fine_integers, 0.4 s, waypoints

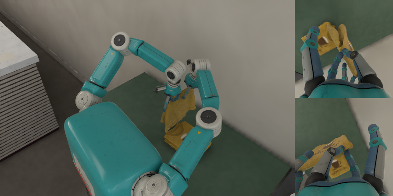R 549 125 1106, 20 42 -88, 50 -82 -28, 0, tips 0 -7 125, 75 0 122, 0 7 124, -76 0 122. L 409 111 1099, 11 21 -97, -48 87 13, 0, tips 0 3 124, 75 0 122, 0 -10 125, -76 0 122. Base. Camera -209 -581 1929, 42 61 -67, 82 -57 -1
54933,12516,110620,-26516,-6586,-4268,33,0,-662,12496,7526,0,12176,0,711,12423,-7560,0,12174,40866,11102,109917,-7236,28813,2667,0,0,292,12447,7505,0,12173,0,-964,12522,-7559,0,12205,0,0,0

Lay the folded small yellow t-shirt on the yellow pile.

55500,12807,107786,-26101,-6499,-4608,0,0,2264,10208,7548,0,12116,0,-3025,9062,-7568,0,12168,41414,11460,106942,-7030,28352,3121,0,0,-2555,10171,7574,0,12160,0,2963,9063,-7536,0,12217,-6,0,-1
